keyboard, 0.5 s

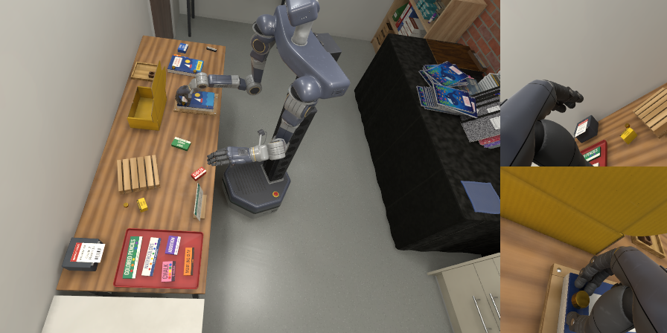R -214 1269 1191, 2 100 0, -95 2 33, 29, tips 15 24 125, 24 70 125, 6 68 125, -10 41 60, -22 40 54. L 23 993 624, -57 82 -6, 82 57 8, 96, tips 15 12 123, 21 -106 124, 4 -106 125, -13 -107 122, -28 -104 102. Base. Camera 1322, 12 85 52, 99 -14 0

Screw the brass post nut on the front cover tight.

R> a1 r1 k1 q48 z3 thumb 1 1 0 index 0 2 0 middle 1 1 0 ring -1 1 4 little 1 -3 2
